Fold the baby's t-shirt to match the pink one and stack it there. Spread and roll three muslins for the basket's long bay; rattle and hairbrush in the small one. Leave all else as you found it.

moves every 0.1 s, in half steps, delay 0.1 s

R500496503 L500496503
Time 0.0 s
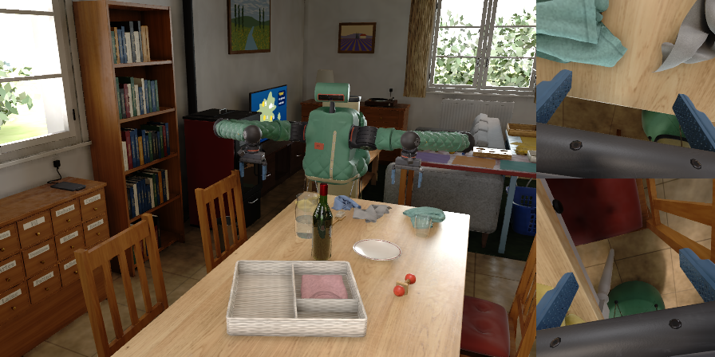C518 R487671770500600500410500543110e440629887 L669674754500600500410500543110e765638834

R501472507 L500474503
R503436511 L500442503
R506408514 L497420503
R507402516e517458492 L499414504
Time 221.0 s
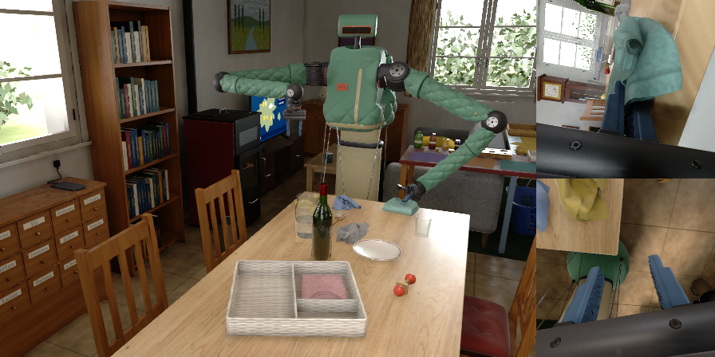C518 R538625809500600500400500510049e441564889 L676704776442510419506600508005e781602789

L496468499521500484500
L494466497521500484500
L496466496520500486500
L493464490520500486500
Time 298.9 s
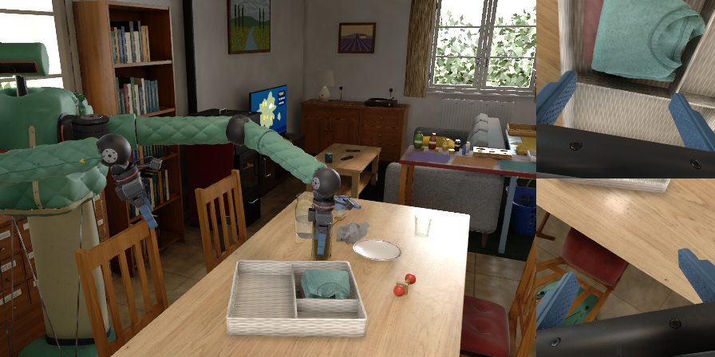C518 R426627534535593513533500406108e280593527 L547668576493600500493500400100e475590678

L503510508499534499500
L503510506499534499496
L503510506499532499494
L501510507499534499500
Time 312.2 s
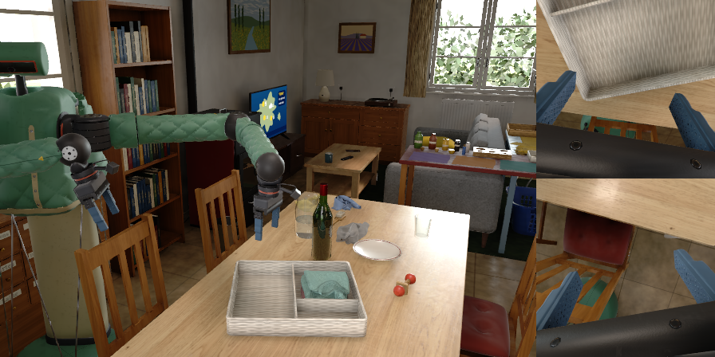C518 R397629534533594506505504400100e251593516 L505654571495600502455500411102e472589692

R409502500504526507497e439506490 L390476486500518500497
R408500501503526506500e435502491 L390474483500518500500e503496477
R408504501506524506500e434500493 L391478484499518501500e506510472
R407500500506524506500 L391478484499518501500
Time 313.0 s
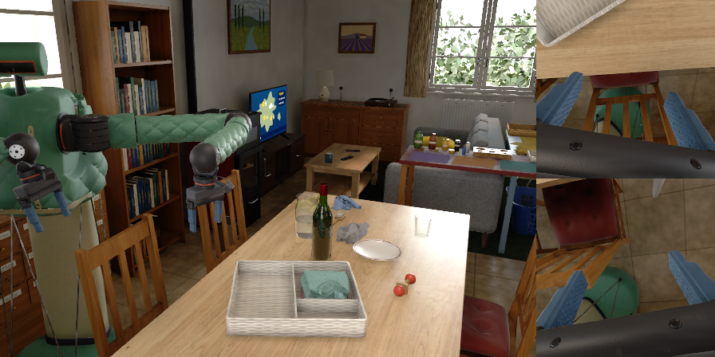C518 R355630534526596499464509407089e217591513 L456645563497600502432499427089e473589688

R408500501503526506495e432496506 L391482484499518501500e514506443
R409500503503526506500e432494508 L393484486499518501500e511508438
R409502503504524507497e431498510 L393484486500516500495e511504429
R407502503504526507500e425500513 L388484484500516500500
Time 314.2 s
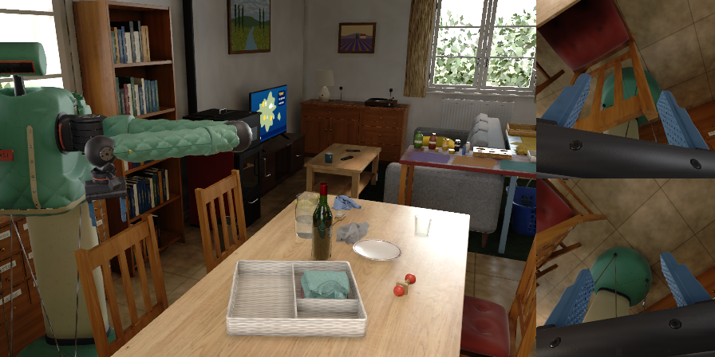C518 R298633534513599496420508441073e164590525 L388638552499600502410500457073e476590639

R405502504504526504495e418494545 L390492483500516500500e470498368
R404502503504526504500 L388494484500518500500e460496367
R407502503504526507497 L390494486500518500495e455498370
R408500501504526507500 L391494484499518499500e451500371
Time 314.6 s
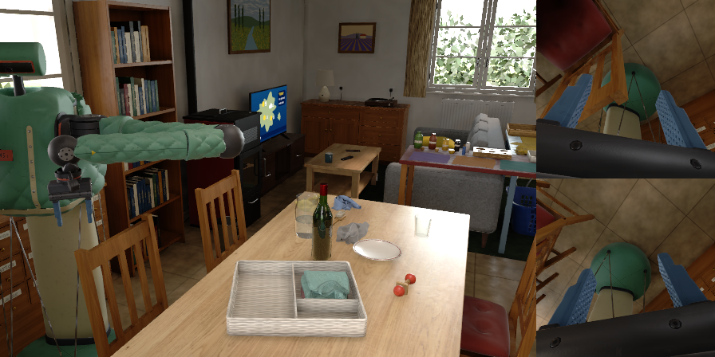C518 R276634534508600496409506459068e146589535 L362637548499600501404500470070e470588613

R409500503503524506500 L393494486497518500500e439498374
R414504504503524506500 L400496487499516501500e436502385
R419500504503522506496 L405494487500514500496e435498392
R431498504503518503500 L417496490500514500500
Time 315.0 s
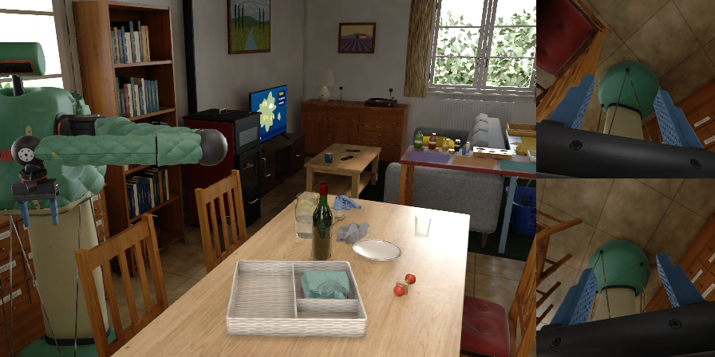C518 R259635534504600498403503475065e130588547 L342636545500600500402500482065e458587587

R443500503503516503500 L429498491499512501500
R455500503501514504500 L445498493499508501500
R466498503500510503500 L460496494500506500500
R477498503501506501500 L473498499500504500500
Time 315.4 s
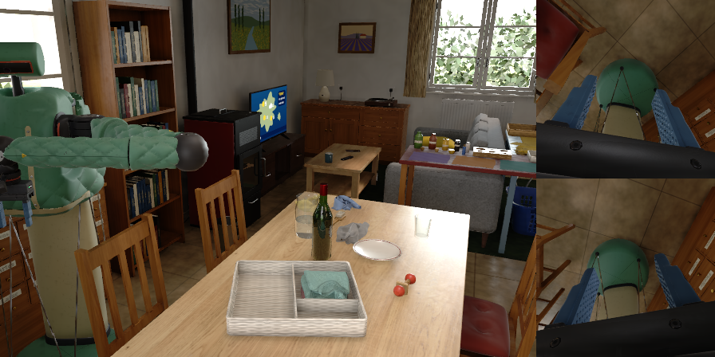C518 R244635534501600499401501490061e121589557 L324636542500600500400500491061e446587571

R487498504501504501500 L483498500500504500500
hold
hold
R501496501
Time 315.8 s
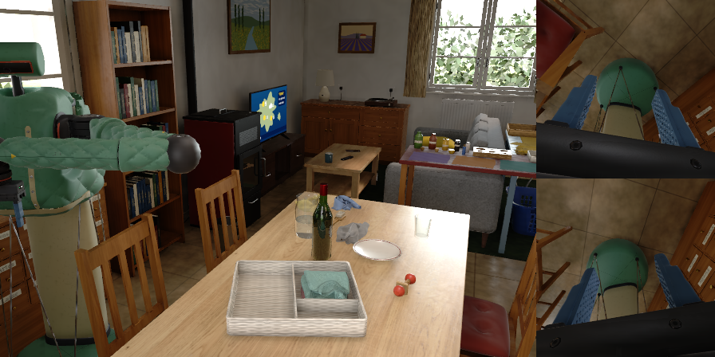C518 R240636535500600500400500493061e118589560 L320636541501600500400501494061e442587566

hold
hold
hold
R504498501
R507498501 L504500504
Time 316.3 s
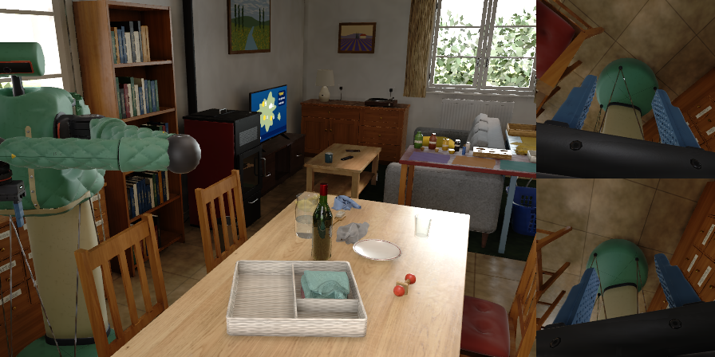C518 R240635534500600500400500493061e118589560 L320636541501600500400501494061e442587566

hold
R503498503 L503498503
hold
hold
hold
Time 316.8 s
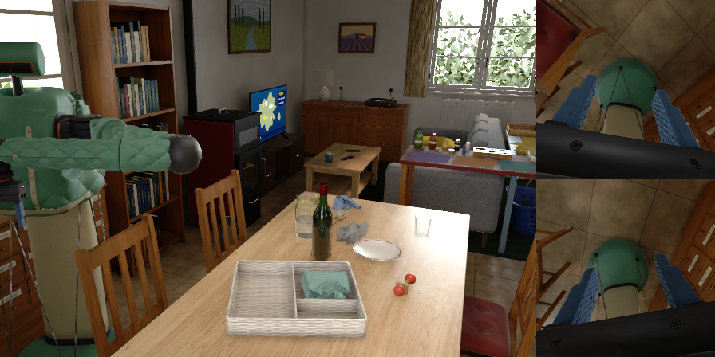C518 R241636534500600500400500493061e118589559 L320636542500600500400500494061e443587567

B498501500
B495503500
B491506500
B487508500
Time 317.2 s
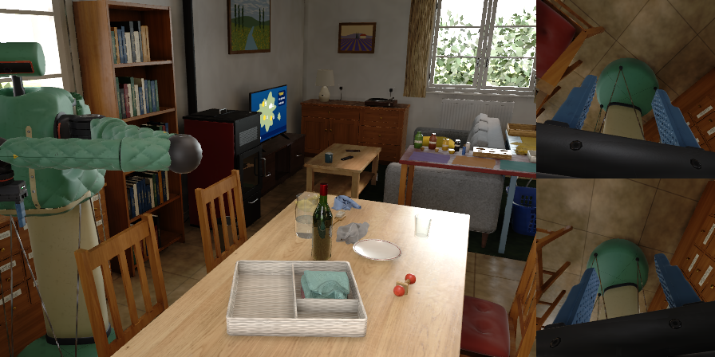C518 R241636535500600500400500493061e119589560 L321636543501600500400501494061e443587568

B483510500
B479513500
B475515500
B472517500
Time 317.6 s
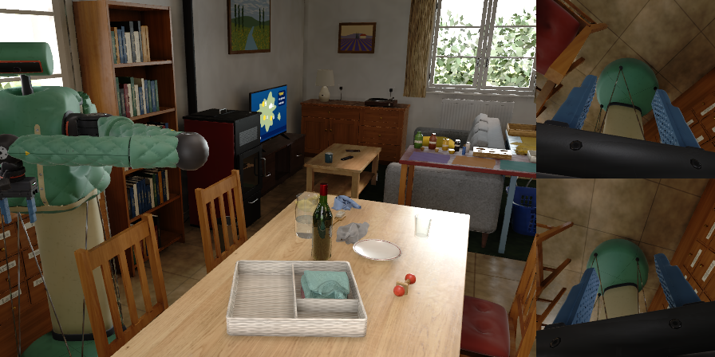C518 R245636543500600500400500493061e123589567 L325636550501600500400501494061e447587575

B469519501
B466521501
B462523500
B459525500
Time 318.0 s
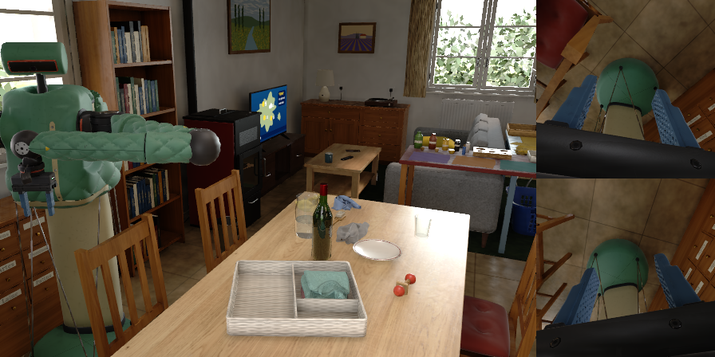C518 R254636558500600500400500493061e130589581 L333636565501600500400501494061e455587589

B455527501
B453529501
B451530500
B448532500
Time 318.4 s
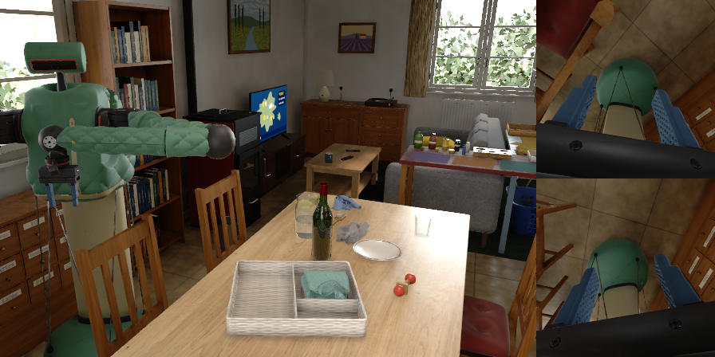C518 R264635578500600500400500493061e140589600 L343636586501600500400501494061e465587609

B446533501
B444534501
B442535501
B440537501
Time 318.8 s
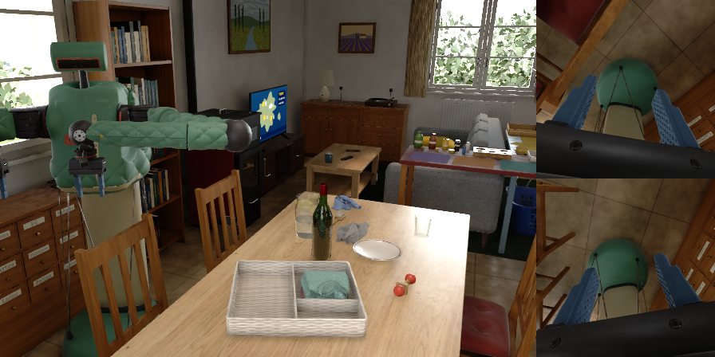C518 R277636602500600500400500493061e153589623 L356636610501600500400501494061e477587633

B438538500
B438537500
B436539501
B435540501
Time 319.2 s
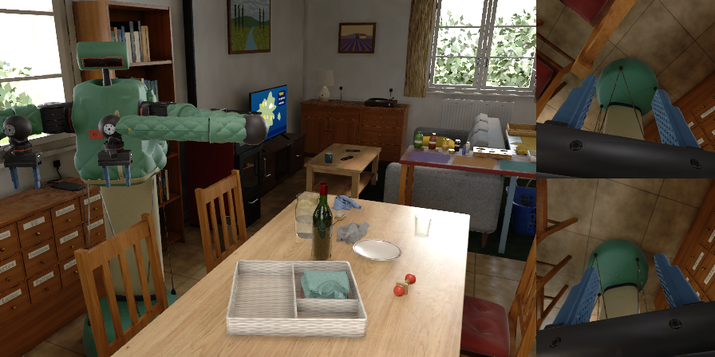C518 R292636630500600500400500492061e167589651 L371636638500600500400501494061e491587660

B434540501
B433541501
B435540501
B435540500
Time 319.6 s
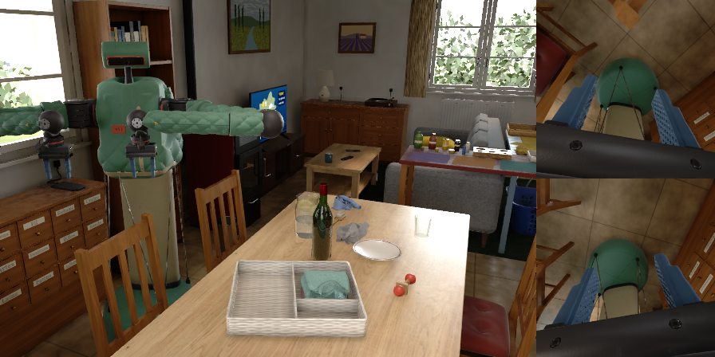C518 R307635659500600500400500492061e182589679 L386636667501600500400501493061e507587690

B435539500
B435539501
B435540501
B438538500
